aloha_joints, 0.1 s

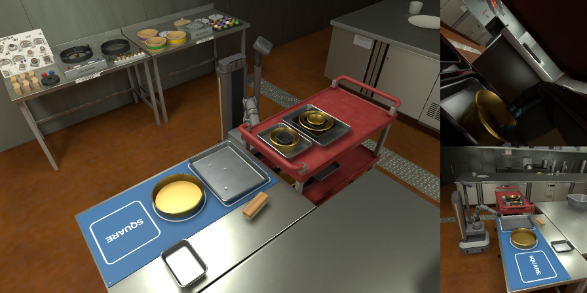R joints 53 19 24 91 64 27 -83, 590 -219 629, 48 0 -88, 88 0 48, 24, tips 13 21 105, 18 58 106, 3 58 105. Torso joints 54. Base. Camera 1500 -1259 1990, -63 42 -66, 59 81 -5
[0.929, 0.339, 0.414, 1.584, 1.114, 0.475, -1.441, 0.30, 0.013, 0.021, 0.105, 0.018, 0.058, 0.106, 0.003, 0.058, 0.105, 0.054, 0.000, 0.000, 0.000]

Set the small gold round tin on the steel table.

[0.890, 0.359, 0.390, 1.561, 1.051, 0.458, -1.376, 0.30, 0.013, 0.021, 0.105, 0.018, 0.058, 0.106, 0.003, 0.058, 0.105, 0.054, 0.000, 0.000, 0.000]
